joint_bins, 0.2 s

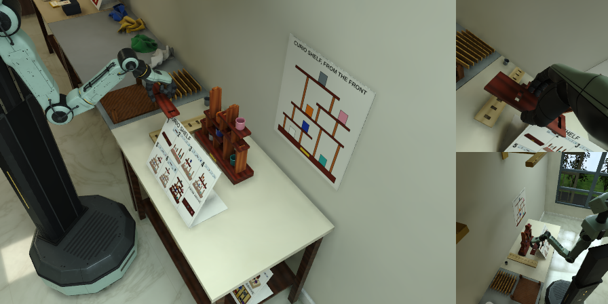R joints -43 4 123 7 -90 -9, 401 357 1088, 0 0 -100, 58 81 0, 49, tips 20 19 149, 31 88 150, 8 88 150, -13 52 67. Torso joints 835. Base. Camera 1157 -763 2111, -25 65 -72, 92 39 4

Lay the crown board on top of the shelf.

137 151 115 133 118 122 77 128 128 128 128 128 128 128 128 128 128 128 128 128 128 128 128
